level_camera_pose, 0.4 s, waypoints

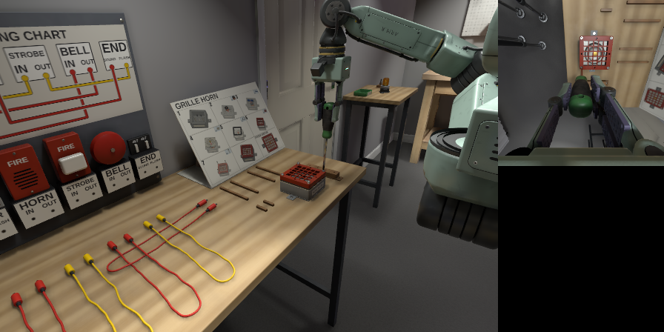R 204 214 743, 0 100 0, -75 0 66, 31. Base. Camera 449, -3 44 90, 100 6 0
R551553436500600500425500566031 B500500500

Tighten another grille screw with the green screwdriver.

R552554436500600500403500477022
